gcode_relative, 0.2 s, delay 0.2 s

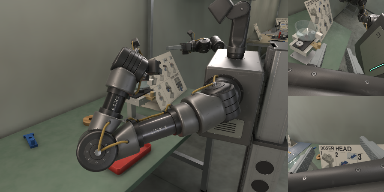R 430 -397 330, 91 41 -7, 40 -90 -17, 110. L 336 123 330, -3 -93 -37, -99 -2 13, 46. Camera 40 915 570, 36 -85 -38, -92 -39 0

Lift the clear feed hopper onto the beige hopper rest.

T2 G91 G1 X3.0 Y-13.3 Z-5.2 A6.7 B3.7 C6.3 S45.2
